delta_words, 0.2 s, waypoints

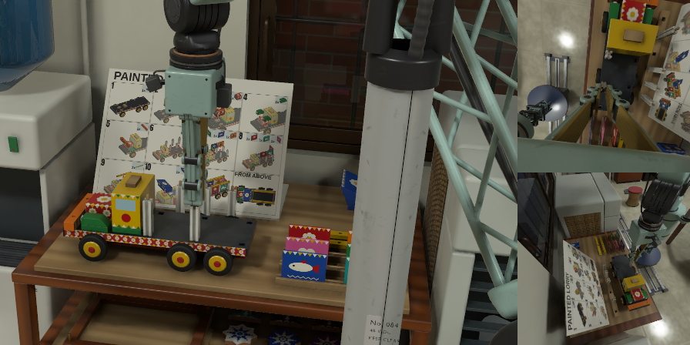R -92 585 1258, 0 100 1, 15 -1 99, 13. Camera 756, 2 40 92, 100 -4 0

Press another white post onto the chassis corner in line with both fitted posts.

R up 10 away 7
